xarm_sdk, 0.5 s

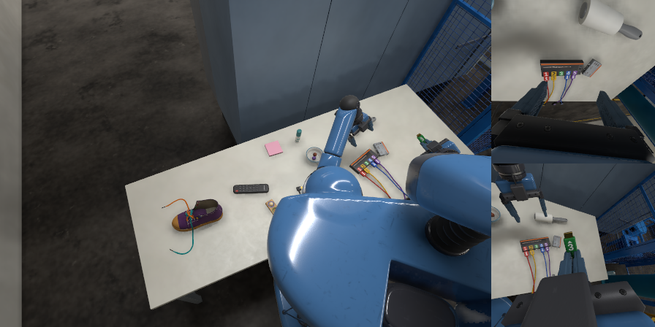R 525 -100 359, 77 19 -61, 60 -56 58, 6. L 629 96 179, 8 -49 -87, 81 -47 34, 94. Base. Camera -232 295 1250, 44 21 -87, 36 -93 -4
right.set_servo_cartesian([524.9, -99.9, 359.0, 136.3, -33.1, 74.4])
right.set_gripper_position(55)
left.set_servo_cartesian([629.0, 95.7, 179.3, 158.7, 20.9, 51.9])
left.set_gripper_position(849)
base.move(0.0, 0.0, 0.0)

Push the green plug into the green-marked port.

right.set_servo_cartesian([525.2, -101.2, 358.8, 136.3, -33.1, 74.4])
right.set_gripper_position(1)
left.set_servo_cartesian([629.3, 94.5, 179.2, 158.8, 20.8, 51.9])
base.move(9.2, -10.9, -1.9)
